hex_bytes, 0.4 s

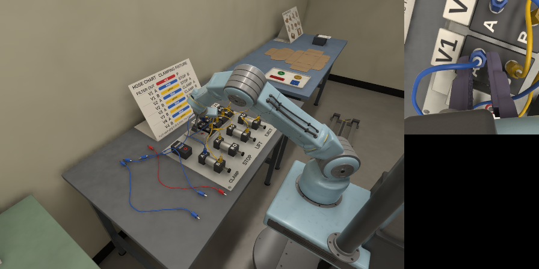R -7 650 903, 6 85 52, 99 0 -11, 14. Base. Camera 747, -1 64 76, 100 1 0

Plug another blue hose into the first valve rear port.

7D37F482F7F78037D9FE3800800800
